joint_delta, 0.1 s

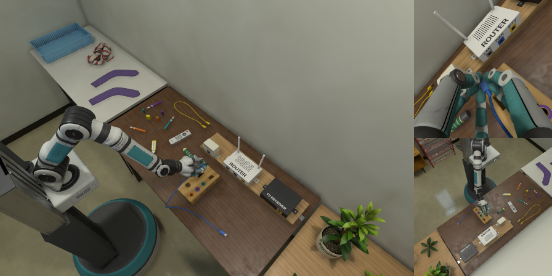R joints 41 36 116 140 31 21, 605 -368 923, 78 -24 -57, -55 16 -82, 13, tips 0 -14 147, 14 -5 147, 12 9 146, -12 9 146, -14 -5 146. Torso joints 676. Base. Camera 195 -902 2049, 39 46 -80, 72 -70 -5

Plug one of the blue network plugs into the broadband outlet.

R462539484500524484509t500500500i500501500m462494477r536498481l500501500 B500500500
